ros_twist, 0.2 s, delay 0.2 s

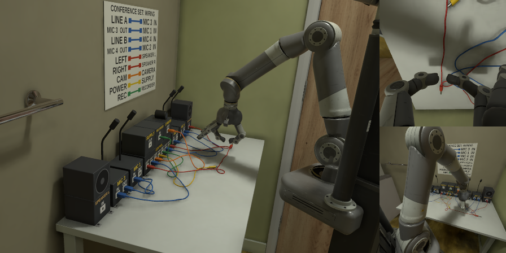R 529 63 77, 11 -13 -98, 83 55 2, 15, tips 0 -20 158, 30 125 157, 0 18 160, -30 125 157. Camera -430 1059 574, 74 -60 -30, -61 -79 7

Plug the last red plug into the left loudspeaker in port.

twist: {linear: {x: -0.002, y: 0.003, z: 0.000}, angular: {x: 0.00, y: 0.00, z: 0.00}}
gripper: {position: 0.015}
thumb: {thumb_x: 0.000, thumb_y: 0.000, thumb_z: 0.000}
index: {index_x: 0.000, index_y: 0.000, index_z: 0.000}
middle: {middle_x: 0.000, middle_y: 0.000, middle_z: 0.000}
ring: {ring_x: 0.000, ring_y: 0.000, ring_z: 0.000}
